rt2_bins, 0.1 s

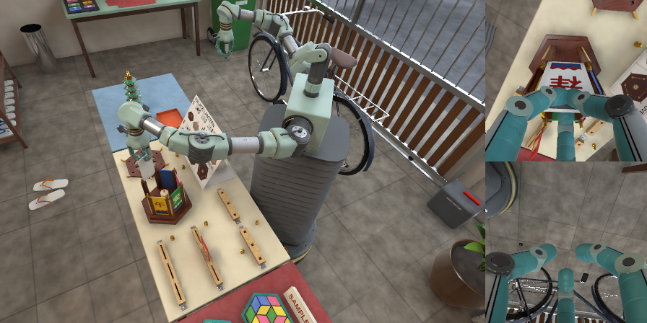R 531 -430 376, 0 0 -100, 44 -90 0, 24, tips 0 -20 147, 17 10 147, -17 10 147. L 627 371 309, 0 0 -100, 28 -96 0, 0, tips 0 7 145, 5 -1 145, -9 -5 146. Base. Camera 77 1048 1241, 13 -64 -76, -96 -27 7

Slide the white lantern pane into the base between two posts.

0 128 128 128 128 128 128 211 128 128 128 128 128 128 128 128 128 128 128 123 129 128 128 205 128 128 128 128 128 128 128 128 128 128 128 128
